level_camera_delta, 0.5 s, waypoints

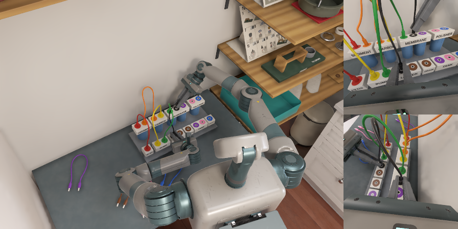R 82 1403 1190, -52 79 -33, -54 -1 84, 13. L 62 1478 1041, -35 46 81, 92 0 40, 13. Base. Camera 1559, 3 78 62, 100 -3 0

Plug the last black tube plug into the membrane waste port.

R500525499500500499487 L499521499499500500487 B500500500
